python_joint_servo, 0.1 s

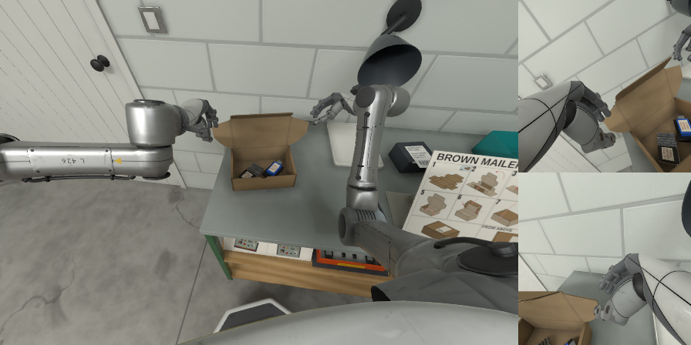R joints 28 15 24 109 36 -93 33, 674 -351 1002, 22 65 -73, 95 -32 0, 30, tips 15 28 134, 26 73 135, 7 74 135, -11 44 72. L joints 74 51 -83 128 20 -65 95, 617 14 1054, 27 -22 -94, -90 29 -32, 30, tips 15 -28 134, 26 -74 135, 7 -73 135, -11 -43 71. Torso joints 750. Base. Head -13 51. Camera 129 -17 1442, 61 -14 -78, -23 -97 0
right.servo_j([0.488, 0.258, 0.421, 1.909, 0.637, -1.619, 0.572])
right.gripper.move(0.030)
right.move_thumb(0.015, 0.028, 0.134)
right.move_index(0.026, 0.073, 0.135)
right.move_middle(0.007, 0.074, 0.135)
right.move_ring(-0.011, 0.044, 0.072)
left.servo_j([1.300, 0.895, -1.456, 2.228, 0.344, -1.139, 1.658])
left.gripper.move(0.030)
left.move_thumb(0.015, -0.028, 0.134)
left.move_index(0.026, -0.074, 0.135)
left.move_middle(0.007, -0.073, 0.135)
left.move_ring(-0.011, -0.043, 0.071)
torso.move(0.750)
base.move(0.000, 0.000, 0.000)
head.move(-0.228, 0.890)

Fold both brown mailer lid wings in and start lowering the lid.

right.servo_j([0.488, 0.258, 0.421, 1.910, 0.636, -1.619, 0.572])
right.gripper.move(0.029)
right.move_index(0.026, 0.074, 0.136)
left.servo_j([1.229, 0.909, -1.398, 2.173, 0.361, -1.067, 1.736])
left.move_index(0.026, -0.073, 0.135)
